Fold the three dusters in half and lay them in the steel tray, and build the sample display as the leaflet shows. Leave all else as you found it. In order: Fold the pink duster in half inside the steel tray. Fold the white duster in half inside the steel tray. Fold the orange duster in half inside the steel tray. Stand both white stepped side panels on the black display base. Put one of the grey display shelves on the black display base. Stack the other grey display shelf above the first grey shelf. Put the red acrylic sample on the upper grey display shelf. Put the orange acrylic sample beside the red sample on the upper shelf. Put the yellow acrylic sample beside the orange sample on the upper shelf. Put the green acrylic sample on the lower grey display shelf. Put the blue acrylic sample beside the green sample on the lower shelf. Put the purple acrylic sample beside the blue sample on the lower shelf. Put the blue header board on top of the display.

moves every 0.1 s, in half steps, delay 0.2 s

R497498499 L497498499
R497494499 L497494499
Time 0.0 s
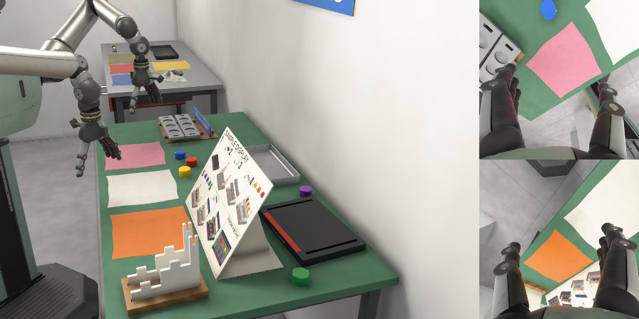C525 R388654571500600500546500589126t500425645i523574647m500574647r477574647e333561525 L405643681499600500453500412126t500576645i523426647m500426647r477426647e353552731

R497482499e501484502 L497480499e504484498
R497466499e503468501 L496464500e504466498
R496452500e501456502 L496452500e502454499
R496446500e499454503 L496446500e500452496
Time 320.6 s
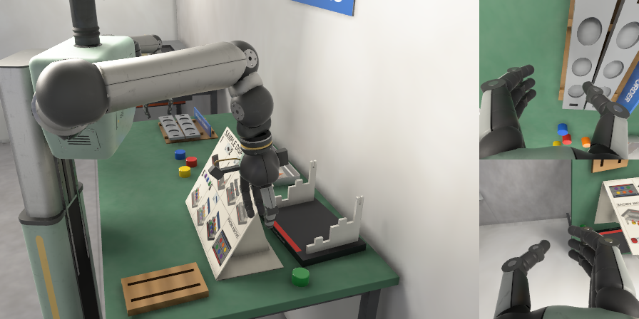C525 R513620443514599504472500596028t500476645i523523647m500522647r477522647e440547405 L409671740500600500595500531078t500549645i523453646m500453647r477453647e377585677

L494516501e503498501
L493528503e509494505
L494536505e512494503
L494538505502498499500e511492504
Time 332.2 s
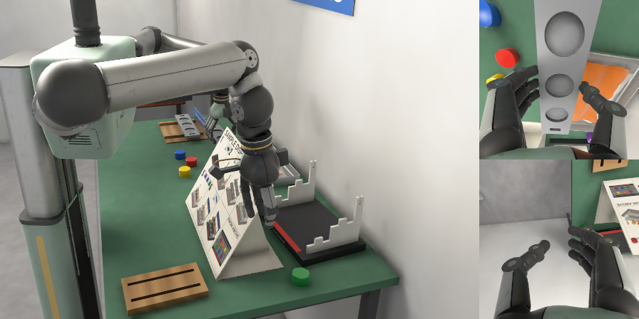C525 R513620443514599504472500596028t500476645i523523647m500522647r477522647e440547405 L485669663500600500594500535062t500541645i523462647m500462646r477462647e416579684

Re503500501 L569468433e593482477
L569466435500498500500e591474469
L569466433e590466466
L562470430e588458457
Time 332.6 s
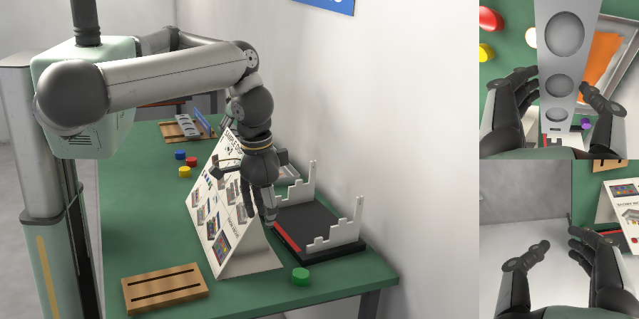C525 R513620443514599504472500596028t500476645i523523647m500522647r477522647e440547405 L499664651500600499594500535062t500541645i523462647m500462646r477462647e435577681

L558472425e580444454
L547478419e577448447
L539482412e573450443
L529490405e569460440
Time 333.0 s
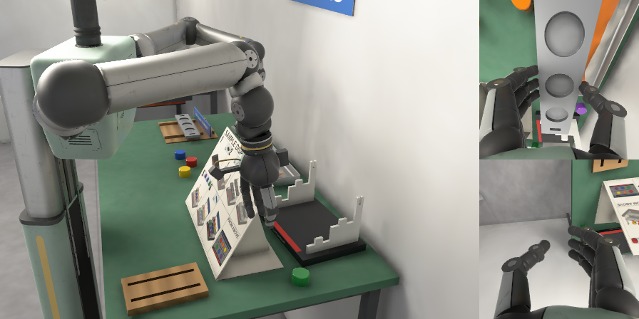C525 R513620443514599504472500596028t500476645i523523647m500522647r477522647e440547405 L515657634500600500593500536062t500541645i523462647m500462646r477462647e453568672

L523494406499498498500e560474444
L520496405
L519496403
L520496400
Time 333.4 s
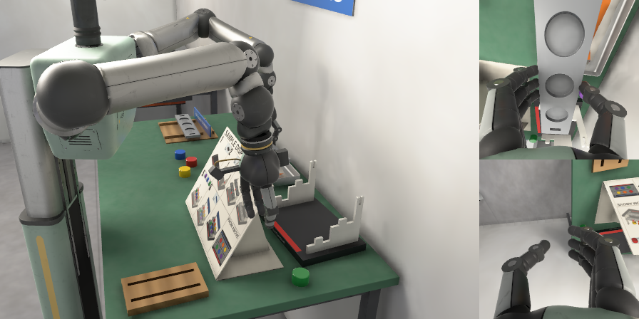C525 R513620443514599504472500596028t500476645i523523647m500522647r477522647e440547405 L521656614500600500593500537062t500541645i523462647m500462646r477462647e467560660

L521496402
L520494400
L520496400e549496416
L520496405e544496414
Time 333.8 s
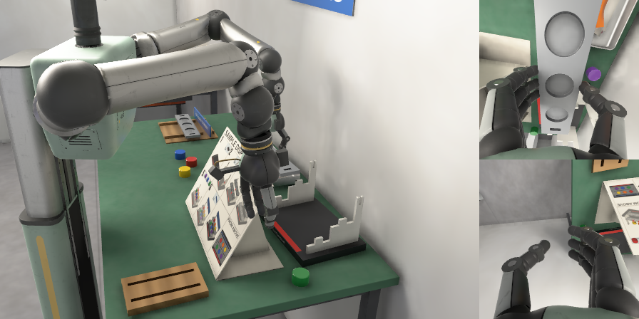C525 R513620443514599504472500596028t500476645i523523647m500522647r477522647e440547405 L526656592500600500593500537062t500541645i523462647m500462646r477462647e479559647

L520494405e541500411
L519496403e536496405
L519496403e529488399
L522496409e522494404
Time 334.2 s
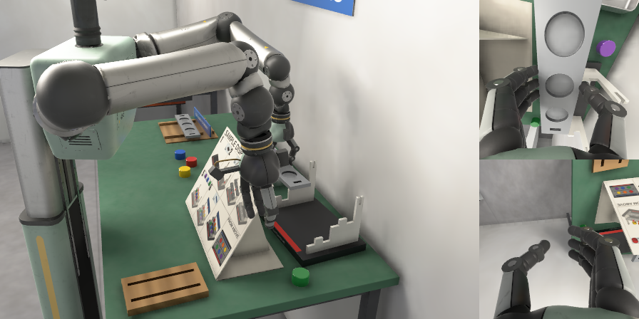C525 R513620443514599504472500596028t500476645i523523647m500522647r477522647e440547405 L532655571500600500593500537062t500541645i523462647m500462646r477462647e489558629

L520500414e518504406
L519504421
L519508432499498498500
L518512443
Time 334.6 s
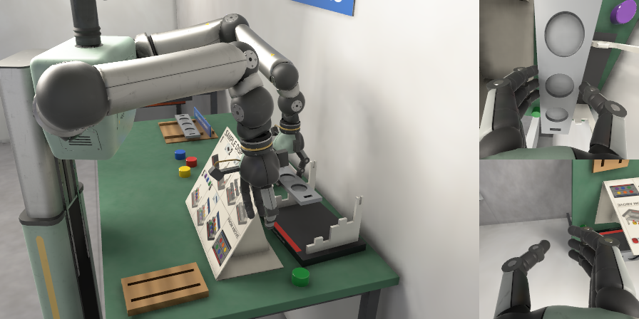C525 R513620442514599504472500596028t500476645i523523647m500522647r477522647e440547404 L536656553500600500593500537062t500541645i523462647m500462646r477462647e494557608

L515518456500500500500
L511524466
L506530480
L501532493
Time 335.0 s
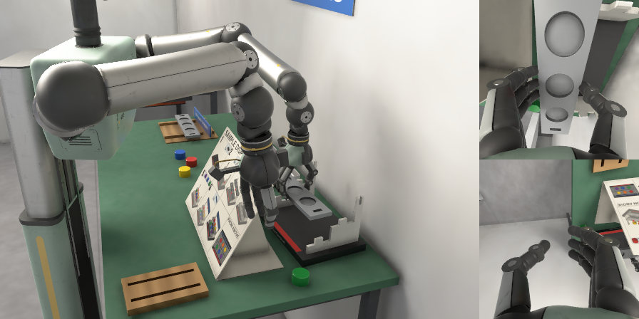C525 R513620443514599504472500596028t500476645i523523647m500522647r477522647e440547405 L541660538499600501593500538062t500541645i523462647m500462646r477462647e496561593

L500528500
L497520503
L497512503
hold
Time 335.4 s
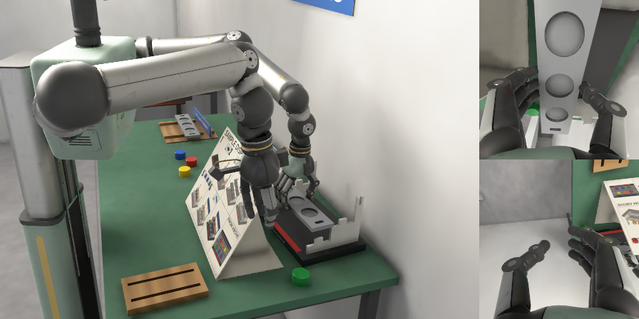C525 R513620443514599504472500596028t500476645i523523647m500522647r477522647e440547405 L542667536500600501593500538062t500541645i523462647m500462646r477462647e496566589

hold
hold
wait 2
L495496504
L496496506
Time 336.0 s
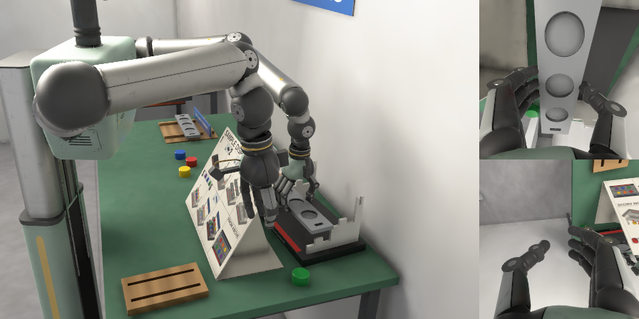C525 R513620443514599504472500596028t500476645i523523647m500522647r477522647e440547405 L542668536500600500593500538062t500541645i523462647m500462646r477462647e497567589

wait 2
L496498502
hold
L497500503
L500504504
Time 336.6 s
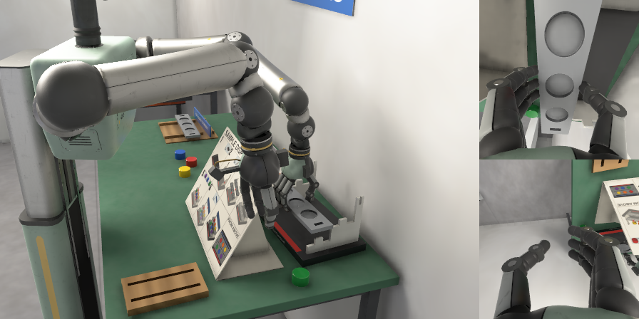C525 R513620443514599504472500596028t500476645i523523647m500522647r477522647e440547405 L542668537500600500593500538062t500541645i523462647m500462646r477462647e497567589

L502508508
L502512510
L502514510
L501516506
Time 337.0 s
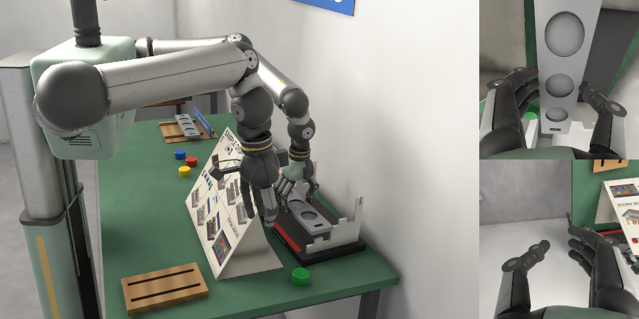C525 R513620443514599504472500596028t500476645i523523647m500522647r477522647e440547405 L542670538500600500593500538062t500541645i523462647m500462646r477462647e497568589

L499518503
L498518501
L499514503
L497508503
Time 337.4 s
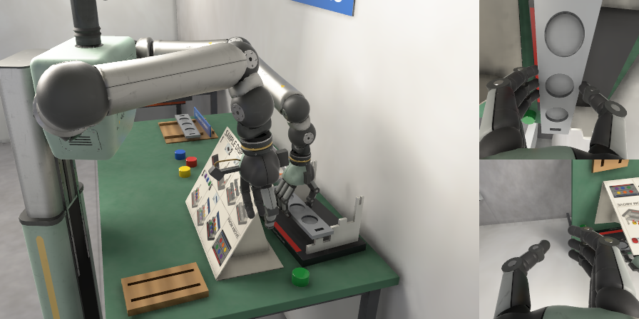C525 R513620443514599504472500596028t500476645i523523647m500522647r477522647e440547405 L543674538500600500593500538062t500541645i523462647m500462646r477462647e497571589

hold
L496500502
hold
hold
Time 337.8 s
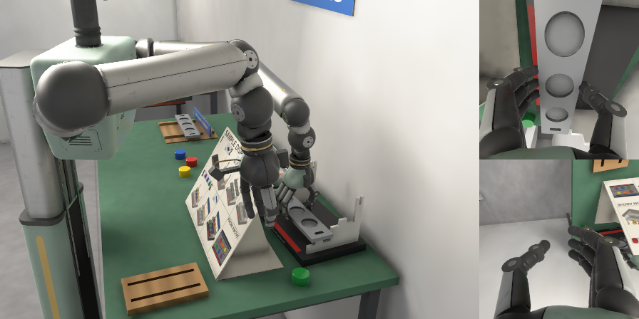C525 R513620443514599504472500596028t500476645i523523647m500522647r477522647e440547405 L543676539500600500593500538062t500541645i523462647m500462646r477462647e497573589

hold
L499500503501498502500
L499504503
L496506502500500500500
L497506503
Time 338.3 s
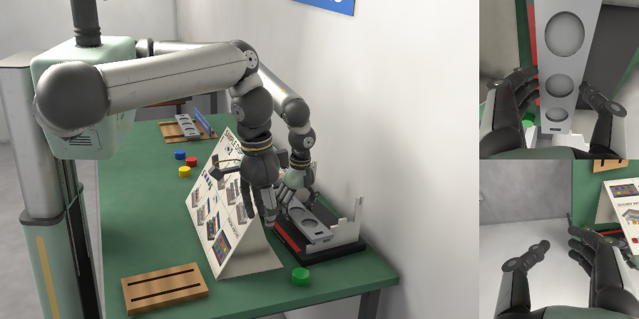C525 R513620443514599504472500596028t500476645i523523647m500522647r477522647e440547405 L543677538500600500593500538062t500541645i523462647m500462646r477462647e497573588

L497504503
hold
L496498502
hold
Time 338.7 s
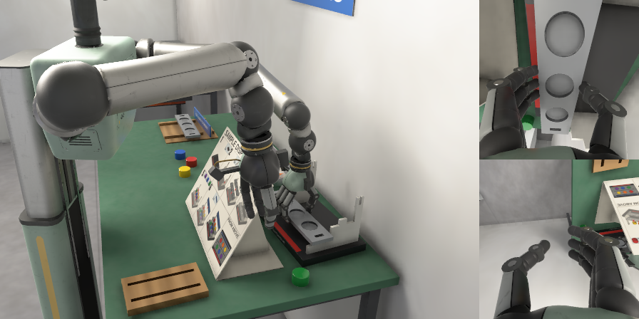C525 R513620443514599504472500596028t500476645i523523647m500522647r477522647e440547405 L543679539499600501592501538062t500541645i523462647m500462646r477462647e497575588

hold
L499500503
L499506503
L496508502
L496508502
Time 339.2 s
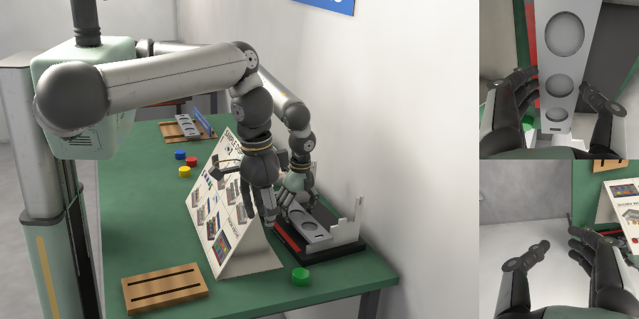C525 R513620443514599504472500596028t500476645i523523647m500522647r477522647e440547405 L543679539499600501592501538062t500541645i523462647m500462646r477462647e497575588

L497506503
L497506503
L497502503
hold
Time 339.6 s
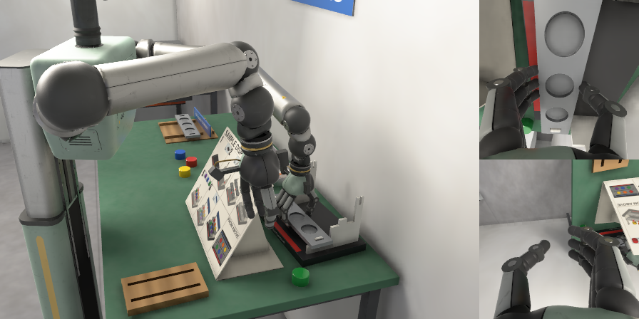C525 R513620443514599504472500596028t500476645i523523647m500522647r477522647e440547405 L543682538499600501592501538062t500541645i523462647m500462646r477462647e497576587

hold
L496500502
L496502502
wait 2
Lt500487498i500507499m500507499r500507499
Lt500499500i500501500m500500501r500500501
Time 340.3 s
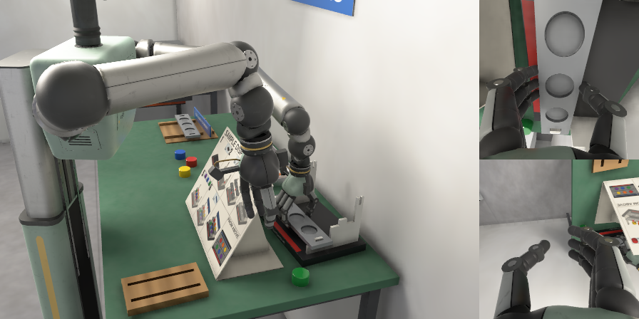C525 R513620443514599504472500596028t500476645i523523647m500522647r477522647e440547405 L543682539499600501592501538062t500542645i523461646m500461646r477461647e497577587

Lt500501500i500499500m500499500r500499500
hold
Lt500501500i500499500m500499500r500499500
Li500499500m500499500r500499500
Lt500504500i500494500m500495500r500495500
Lt500508500i500491500m500492500r500492500
Lt500508500m500492500r500492500
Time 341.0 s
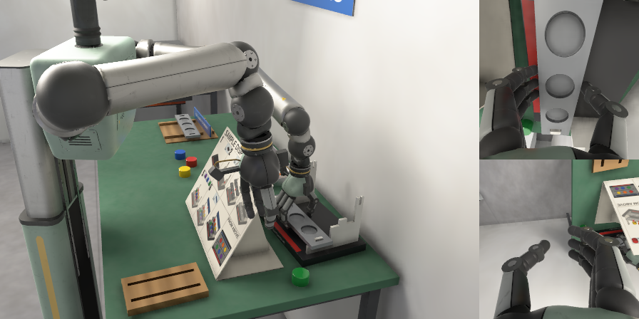C525 R513620443514599504472500596028t500476645i523523647m500522647r477522647e440547405 L543683539499600501592501538067t500544645i523460646m500460647r477460647e497577587

Lt500504500
L499498503
hold
hold
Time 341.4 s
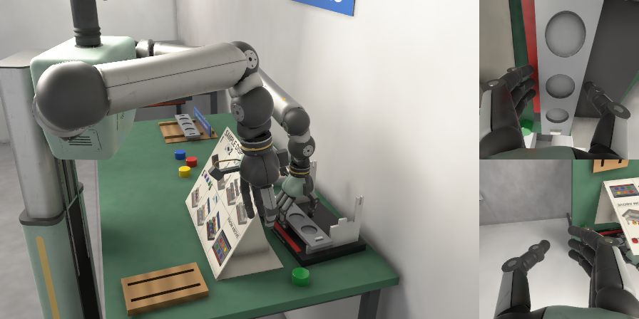C525 R513620443514599504472500596028t500476645i523523647m500522647r477522647e440547405 L543683538499600501592501538081t500551645i523452647m500452647r477452647e497577587

hold
L496496502
hold
hold
hold
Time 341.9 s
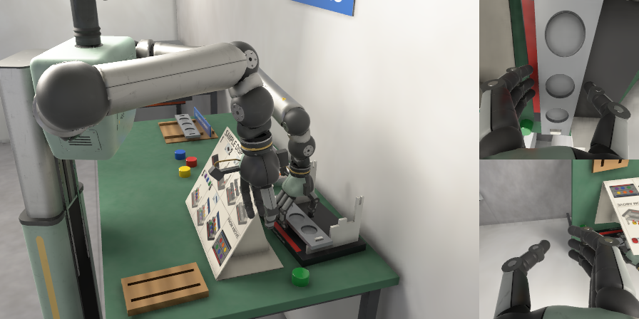C525 R513620443514599504472500596028t500476645i523523647m500522647r477522647e440547405 L543683538499600501592501538082t500551645i523451646m500451647r477451647e497577587

L499494503t500502500i500497500m500497500r500497500
L499488503
L497478503
L497470503i500499500
L495460504
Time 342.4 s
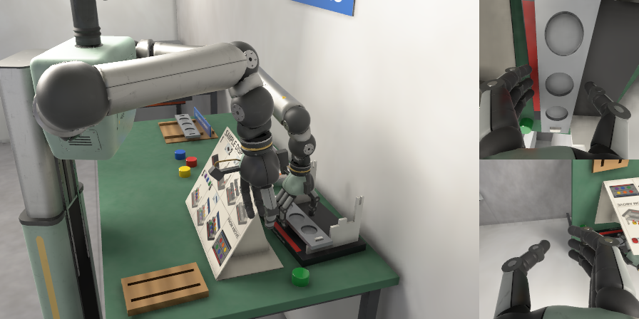C525 R513620443514599504472500596028t500476645i523523647m500522647r477522647e440547405 L543681539499600501592501538085t500552645i523449647m500449647r477449647e497577587

L494450505
L493440510
L494436516
L491438528e495456528
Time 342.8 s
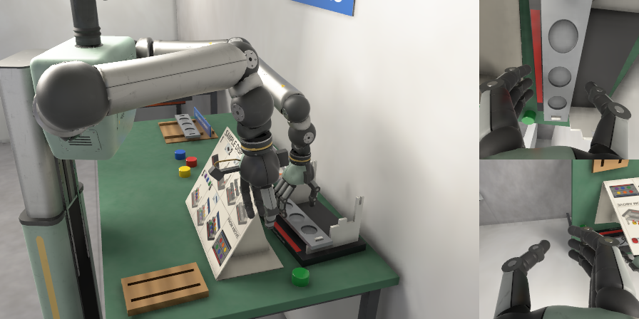C525 R513620443514599504472500596028t500476645i523523647m500522647r477522647e440547405 L543672539499600501592500538086t500553645i523449647m500449647r477449647e497571590

L487446543e495458542
L482460561e494466558
L478474576
L474486591500502500500
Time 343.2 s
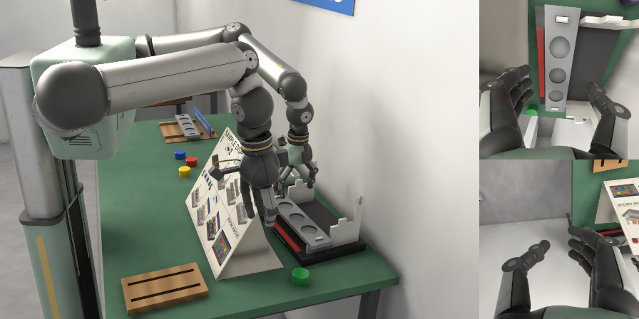C525 R513620443514599504472500596028t500476645i523523647m500522647r477522647e440547405 L541659546500600501592500538086t500553645i523449647m500449647r477449647e496562598

L472494598
L470498602
L471498599
L471498599
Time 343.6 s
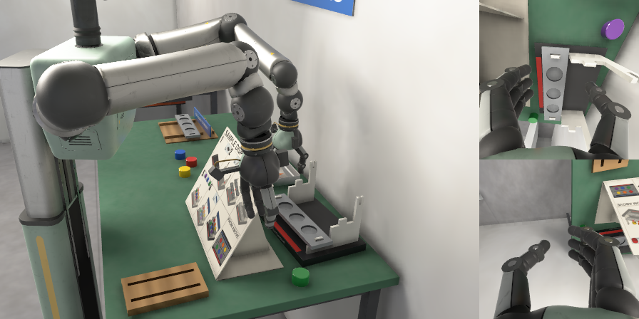C525 R513620443514599504472500596028t500476645i523523647m500522647r477522647e440547405 L536657565500600500593500537086t500553645i523449647m500449647r477449647e493557617

L471496601500502500500
L472496598e459490574
L470498602
L471496599
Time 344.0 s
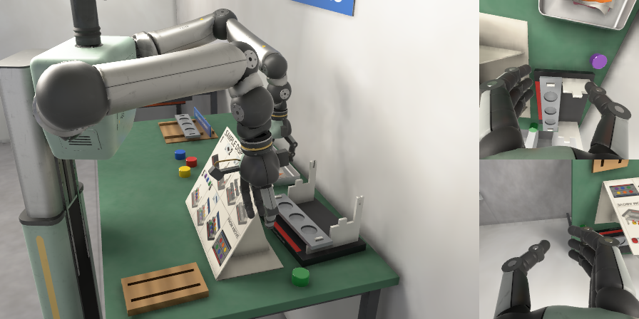C525 R513620443514599504472500596028t500476645i523523647m500522647r477522647e440547404 L530657587500600500593500536086t500553645i523449647m500449647r477449647e485557636

L471498599
L470498602500502500500
L471498599
L470498597e446506551
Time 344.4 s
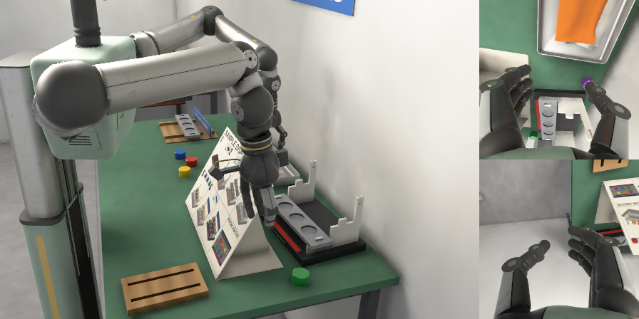C525 R513620443514599504472500596028t500476645i523523647m500522647r477522647e440547404 L523657608500600500593500536086t500553645i523449647m500449647r477449647e474556652

L468498598e443506548
L463502592
L454510587502502499500
L444516579
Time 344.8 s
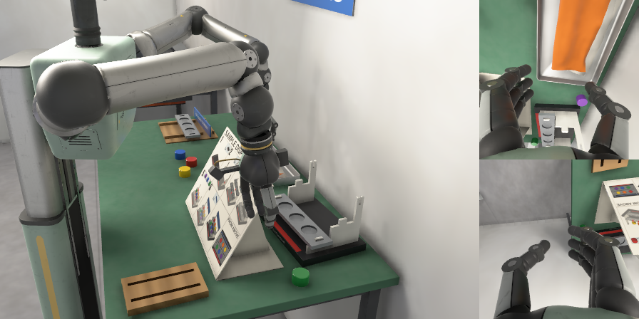C525 R513620443514599504472500596028t500476645i523523647m500522647r477522647e440547405 L517656629500600500594500535086t500553645i523449647m500449647r477449647e460558666

L435520574
L429524572501502502500
L428526568
L431526567
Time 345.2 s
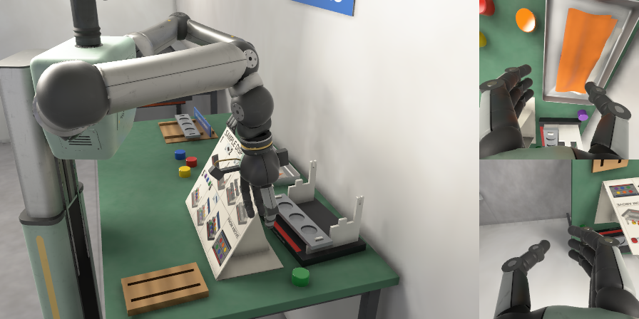C525 R513620443514599504472500596028t500476645i523523647m500522647r477522647e440547405 L506660644501600500594499534086t500553645i523449647m500449647r477449647e444565676

L428526568
L428526568500502500500
L426526569e413544511
L428524568e421520505
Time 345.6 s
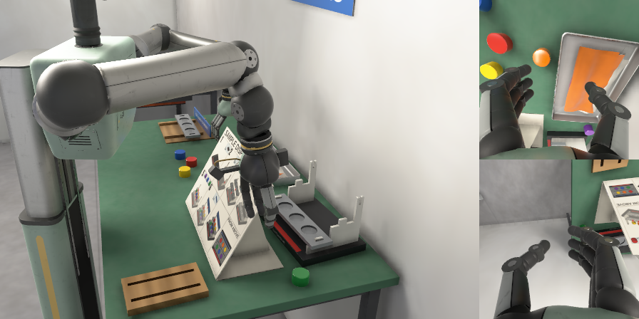C525 R513620443514599504472500596028t500476645i523523647m500522647r477522647e440547405 L489666661500600499594500533086t500553645i523449647m500449647r477449647e425576683

L427524571503502501500e426502501
L434518572e436492499
L438512577e444482497
L442508579e453472497
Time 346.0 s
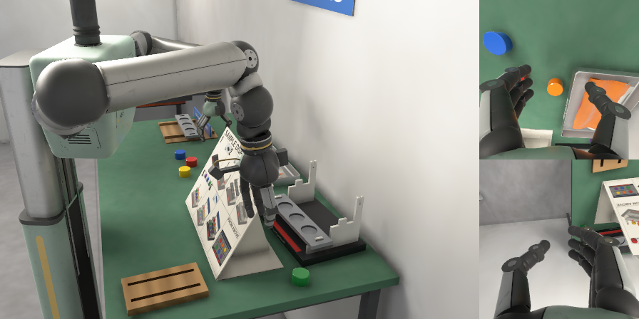C525 R513620443514599504472500596028t500476645i523523647m500522647r477522647e440546405 L474672676500600500595500531086t500553645i523449647m500449647r477449647e406583684

Re501500502 L443502583502502499500e463466495
L445498587e473466493
L447498586e478472495
L447498586500502500500e485484496
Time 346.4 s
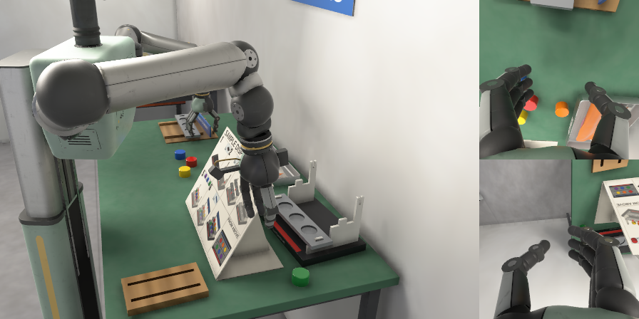C525 R513619443514599504472500596028t500476645i523523647m500522647r477522647e440547405 L461674694500600500595500531086t500553645i523449647m500449647r477449647e395577683

L448498588
L450498587
L453498581
L459498578
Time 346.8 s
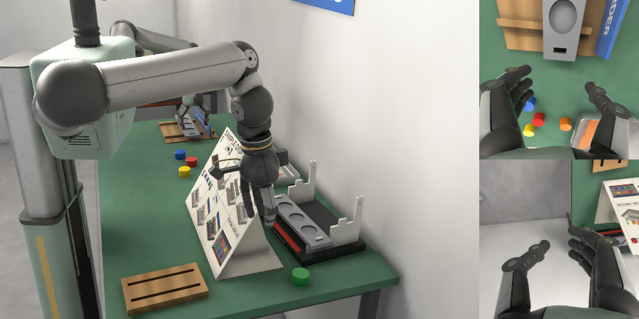C525 R513620443514599504472500596028t500476645i523523647m500522647r477522647e440547405 L450674713500600499596500530086t500553645i523449647m500449647r477449647e391573682

L467498572502502499500
L474498569
L480498566
L481498564
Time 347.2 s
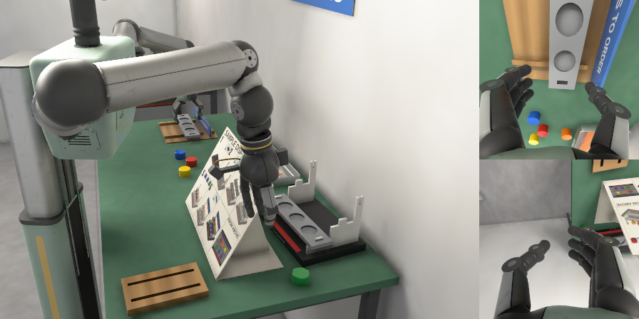C525 R513619443514599504472500596028t500476645i523523647m500522647r477522647e440547405 L442674730501600499596500529086t500553645i523449647m500449647r477449647e394572682

L481498564
L484498556
L486498546
L489496534
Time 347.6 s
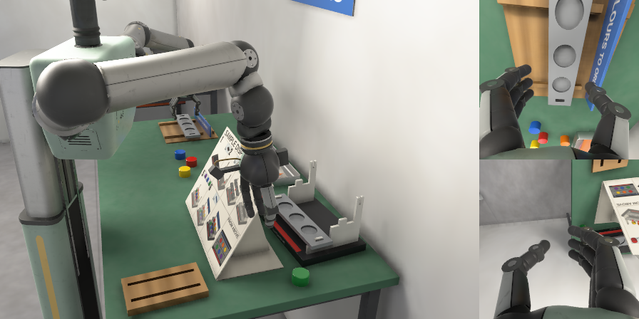C525 R513619443514599504472500596028t500476645i523523647m500522647r477522647e440547405 L439674745501600499596500529086t500553645i523449647m500449647r477449647e403574684

L493496519
L495496509
hold
hold
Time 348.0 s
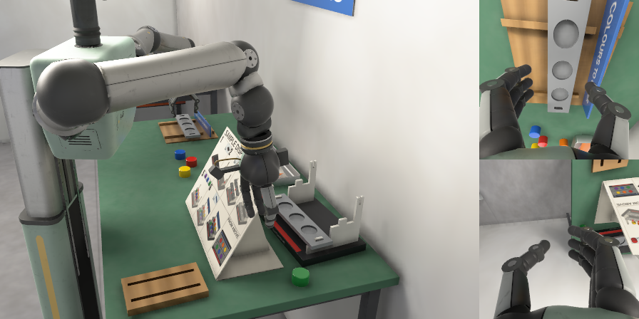C525 R513620443514599504472500596028t500476645i523523647m500522647r477522647e440547405 L437674751501600500596500529086t500553645i523449647m500449647r477449647e413578684

hold
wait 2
L500498496
L499498494
hold
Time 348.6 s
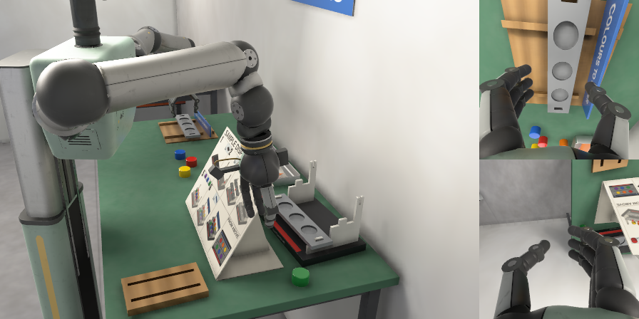C525 R513619443514599504472500596028t500476645i523523647m500522647r477522647e440547405 L437674751500600500596500529086t500553645i523449647m500449647r477449647e413579684

hold
hold
L499506498
L499516498
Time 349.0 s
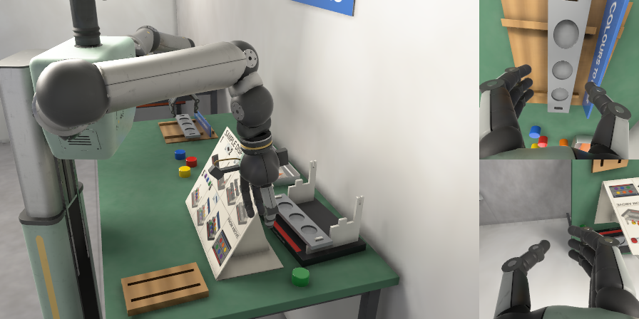C525 R513619443514599504472500596028t500476645i523523647m500522647r477522647e440547405 L437674751501600500596500529086t500553645i523449647m500449647r477449647e413578684

L500528500
L498534501
L500534500
L500530500
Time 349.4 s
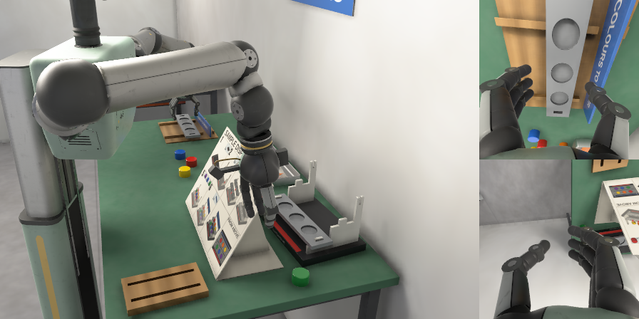C525 R513619443514599504472500596028t500476645i523523647m500522647r477522647e440547405 L437679751500600500596500529086t500553645i523449647m500449647r477449647e414580684

L497524499
L497520499
L499518498
L499516498
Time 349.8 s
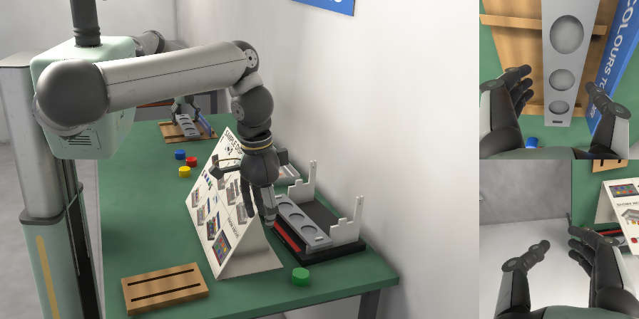C525 R513619443514599504472500596028t500476645i523523647m500522647r477522647e440547405 L437685751500600499596500529086t500553645i523449647m500449647r477449647e416582684

L497512499
L497508499
L498504496
hold
